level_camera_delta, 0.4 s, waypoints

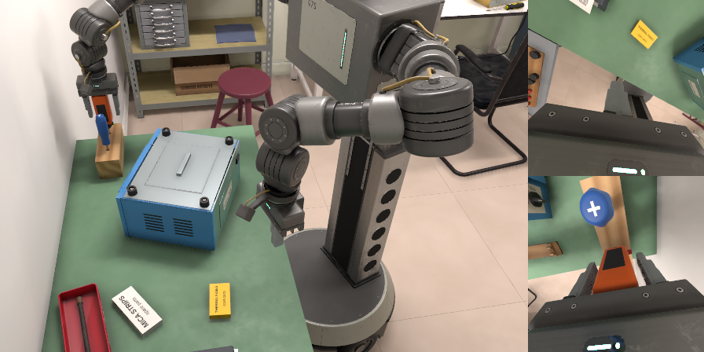R -473 884 1270, 0 100 0, -98 0 -18, 70. L 43 769 666, 0 100 0, -45 0 89, 0. Base. Camera 1040, 1 67 74, 100 -2 0

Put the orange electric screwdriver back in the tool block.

R500496500 L500500500 B500500500
